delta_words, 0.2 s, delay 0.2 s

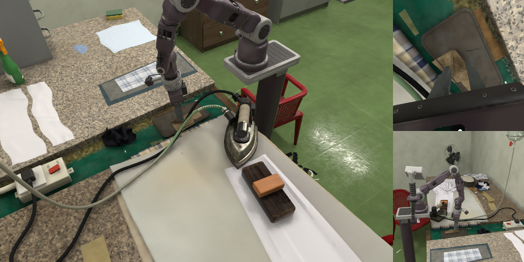R -85 799 847, 9 100 2, -24 0 97, 32. Camera 819, -2 73 69, 100 2 0

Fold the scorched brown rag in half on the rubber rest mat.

R left 2 down 13 near 2 tipaway 0 close 32
